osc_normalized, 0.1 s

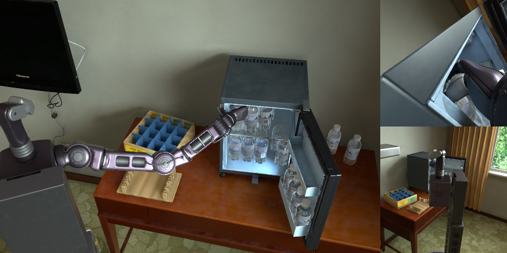R 202 -853 400, 94 -30 -15, -30 -95 0, 29, tips 12 18 104, 20 59 105, 6 60 105, -8 34 55, -18 33 50. Base. Camera -993 -270 1425, 72 -22 -66, -32 -95 -3

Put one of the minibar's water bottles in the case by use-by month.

[0.000, 0.000, 0.000, 0.000, 0.000, 0.000, 0.31, 0.000, -0.021, 0.001, -0.006, 0.022, 0.001, 0.001, -0.009, 0.000, 0.000, 0.000, 0.000, 0.000, 0.000, 0.000, 0.000, 0.000, 0.000]
